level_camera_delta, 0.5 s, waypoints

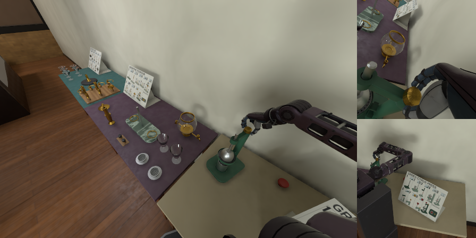R 321 428 389, 0 100 -1, -32 1 95, 35, tips 13 16 104, 20 63 105, 5 63 105, -8 34 55, -18 33 49. Base. Head -14 43. Camera 720, 0 68 73, 100 0 0

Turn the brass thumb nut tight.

R499498502500467501499t500500500i500500500r500500500l500500500 B500500500
